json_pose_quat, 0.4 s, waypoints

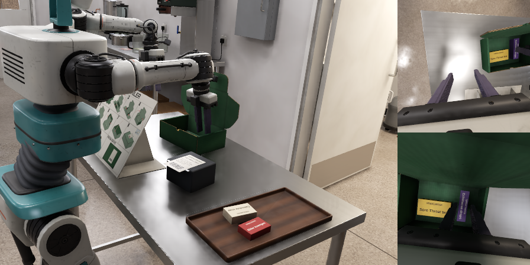R 612 -46 70, 18 0 -98, 1 -100 0, 38. L 578 260 183, 0 -14 -99, 1 -99 14, 62. Base. Camera -368 -1053 573, 65 68 -34, 74 -67 7
{"right": {"position": [0.612, -0.046, 0.070], "rotation": [0.002, -0.996, -0.003, -0.089], "gripper": 0.038}, "left": {"position": [0.578, 0.260, 0.183], "rotation": [0.069, 0.998, 0.004, -0.001], "gripper": 0.062}, "base": [0.000, 0.000, 0.000]}

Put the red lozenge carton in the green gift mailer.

{"right": {"position": [0.570, -0.123, 0.111], "rotation": [-0.012, -0.989, 0.106, -0.100]}, "base": [0.000, 0.000, -0.001]}
